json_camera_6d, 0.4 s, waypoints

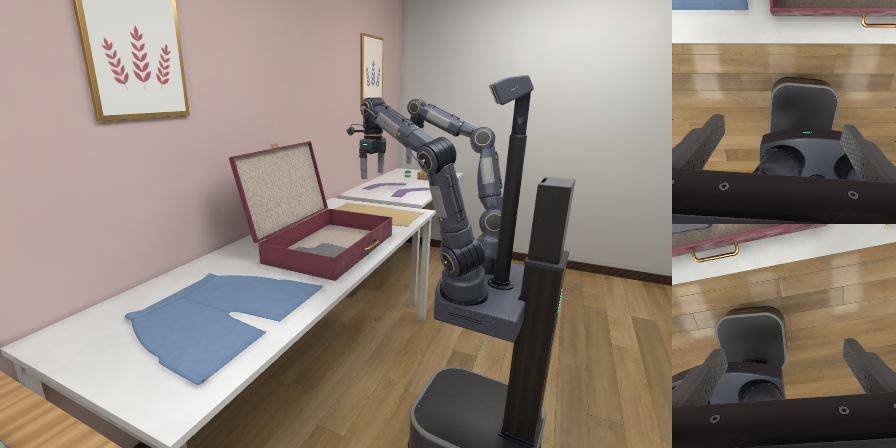R 352 -291 1808, 2 95 31, 56 -26 79, 110. L 131 -185 1448, 2 95 31, 56 -26 79, 110. Base. Camera 1501, -2 -95 -31
{"right": {"position": [0.352, -0.291, 1.808], "rotation": [-0.828, -0.158, 0.538, 0.560, -0.263, 0.785], "gripper": 0.110}, "left": {"position": [0.131, -0.185, 1.448], "rotation": [-0.828, -0.158, 0.538, 0.560, -0.264, 0.785], "gripper": 0.110}, "base": [0.000, 0.000, 0.000]}

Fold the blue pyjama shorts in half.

{"right": {"position": [0.351, -0.291, 1.808], "rotation": [-0.828, -0.159, 0.538, 0.560, -0.265, 0.785], "gripper": 0.110}, "left": {"position": [0.130, -0.184, 1.448], "rotation": [-0.828, -0.159, 0.537, 0.560, -0.265, 0.785], "gripper": 0.110}, "base": [0.017, 0.042, 0.006]}
